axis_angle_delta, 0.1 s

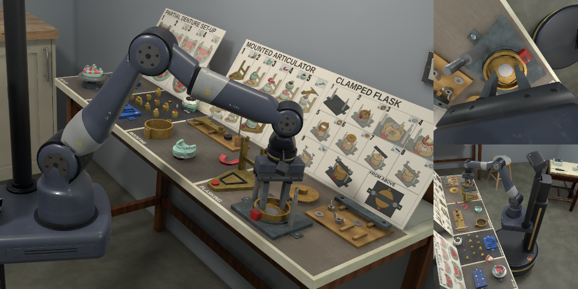R 547 -207 39, -1 0 -100, -100 4 1, 38. Base. Camera 77 -1269 690, 26 88 -41, 97 -24 10

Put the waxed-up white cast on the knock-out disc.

position: 0.0 0.1 3.5; rotation: -0.04 -0.11 0.99 0.3
base: 0.0 0.0 0.0
